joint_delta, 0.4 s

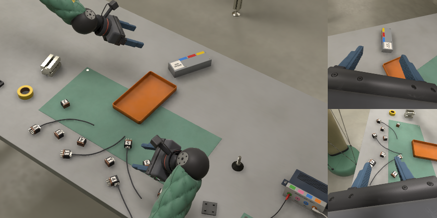R joints 55 16 -45 94 110 -101 95, 681 99 177, -60 57 -56, 46 82 33, 56. L joints -6 117 -20 123 14 -31 -70, 698 627 178, 83 18 -52, 22 -98 2, 87. Torso joints 648. Camera 624 -782 1411, 9 65 -76, 99 -10 3

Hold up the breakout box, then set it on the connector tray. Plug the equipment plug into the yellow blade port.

R616496320467543491396495 L327550667421721512393500
